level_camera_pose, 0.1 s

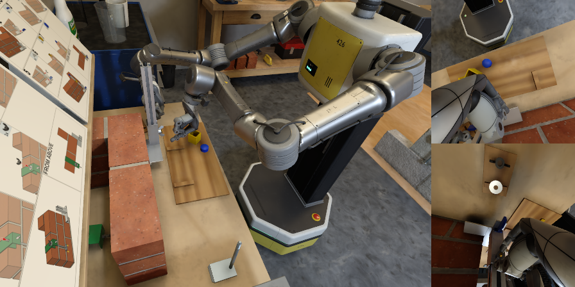R -187 593 720, 17 6 -98, 37 92 12, 10, tips 15 31 134, 18 68 136, 7 47 75, -11 44 67. L -95 605 632, -68 56 -48, -44 -83 -34, 0, tips 23 -48 87, 19 -51 134, 6 -47 81, -11 -43 71. Base. Camera 732, 6 70 71, 100 -9 0
R453648430517506402537592512010t500500500i500500500m500500500r500500500 L476651408432556452456417466000t500500500i500500500m500500500r500500500 B500500500

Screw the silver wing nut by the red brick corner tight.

R453648430516509402545588515000t501506499i500496499m500500497r500501497 L476651408432556452456417467000t500501501i500499500
